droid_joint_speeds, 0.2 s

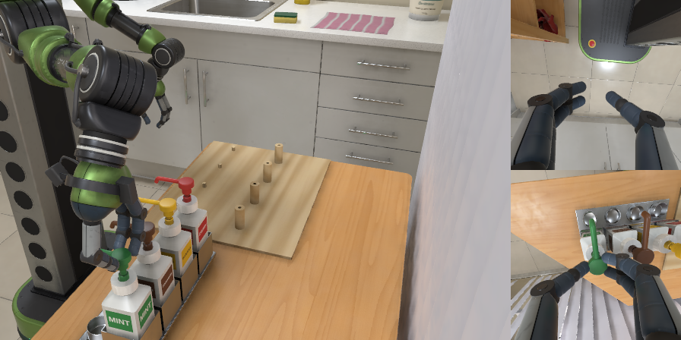R joints 34 23 74 -30 -78 -121, 520 -567 958, 1 8 -100, 2 100 8, 17, tips 0 -17 144, 12 17 145, -12 18 146. L joints 0 -33 96 -1 -103 -1, 120 222 759, 0 0 -100, -100 1 0, 28, tips 0 23 146, 12 -22 147, -12 -22 147. Torso joints 765. Base. Camera 856 -996 1394, -27 82 -50, 95 32 1

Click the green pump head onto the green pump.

[0.00, 0.00, -0.05, 0.00, 0.04, 0.02, 0.98, 0.000, 0.000, 0.000, 0.000, 0.000, 0.000, 0.000, 0.000, 0.000, 0.00, 0.00, 0.00, 0.00, 0.00, 0.00, 0.78, 0.000, 0.000, 0.000, 0.000, 0.000, 0.000, 0.000, 0.000, 0.000, -0.001, 0.000, 0.000, 0.00]
